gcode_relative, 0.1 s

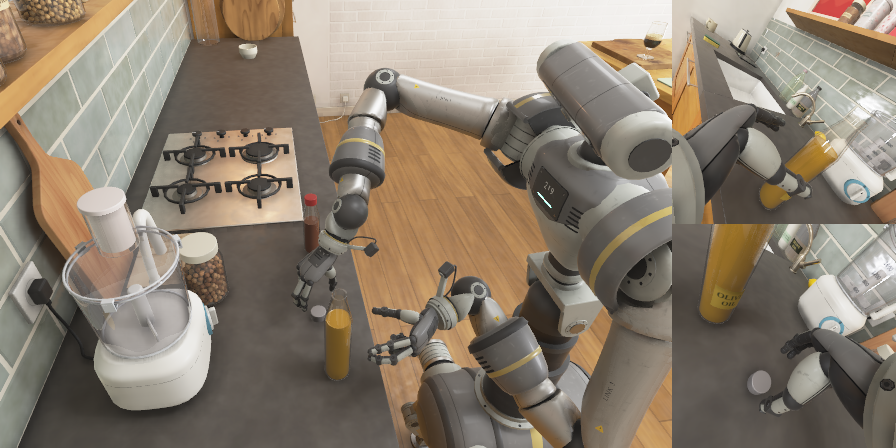R 551 -67 67, 0 0 -100, 85 52 0, 67, tips 13 -1 104, 20 79 105, 6 79 105, -8 34 55, -18 33 50. L 462 94 138, 95 -25 -16, -26 -97 0, 81, tips 12 9 103, 20 -87 105, 5 -88 105, -8 -34 56, -18 -33 50. Camera 605 566 772, -11 -77 -62, -99 14 1

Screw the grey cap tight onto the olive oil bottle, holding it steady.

T1 G91 G1 X0.0 Y0.2 Z-4.9 A0.0 B0.0 C0.0 S55.4
T1 M100 (thumb) 0.0 1.8 0.0
T1 M100 (index) 0.0 -1.7 0.0
T1 M100 (middle) 0.4 -1.6 0.0
T2 G91 G1 X8.2 Y-1.8 Z-1.6 A0.2 B-0.1 C0.0 S69.9
T2 M100 (thumb) 0.0 -1.5 0.0
T2 M100 (index) 0.0 1.4 0.1
T2 M100 (middle) 0.0 1.5 0.0
